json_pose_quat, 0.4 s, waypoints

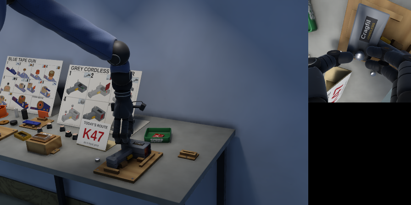R 599 -670 891, 0 1 -100, -92 39 1, 25, tips 0 -24 158, 15 23 161, -15 23 160. Camera -708 -585 1520, 93 -14 -34, -17 -98 -5
{"arm": {"position": [0.599, -0.670, 0.891], "rotation": [0.001, -0.551, 0.834, 0.005], "gripper": 0.025, "thumb": [0.000, -0.024, 0.158], "index": [0.015, 0.023, 0.161], "middle": [-0.015, 0.023, 0.160]}}

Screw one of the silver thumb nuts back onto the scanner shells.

{"arm": {"rotation": [0.002, -0.834, 0.552, 0.006], "thumb": [0.000, -0.025, 0.158]}}
